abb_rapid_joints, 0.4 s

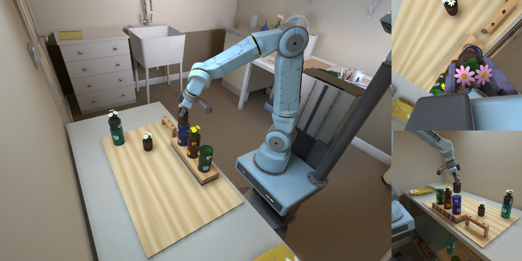R joints 66 8 35 116 -22 43 3, 423 -257 248, 27 -22 -94, -63 -78 0, 46. Torso joints 443. Base. Camera 790 405 762, -44 -65 -62, -85 52 6
MoveAbsJ [66.2,8.0,34.7,116.5,-22.1,43.0,2.8], vmax, fine, tool0;
g_MoveTo 45.6;
Set_torso [442.6];
Set_base [0.0,0.0,0.0];

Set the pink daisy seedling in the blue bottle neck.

MoveAbsJ [67.4,8.0,33.9,117.5,-21.4,41.7,1.8], vmax, fine, tool0;
g_MoveTo 44.6;
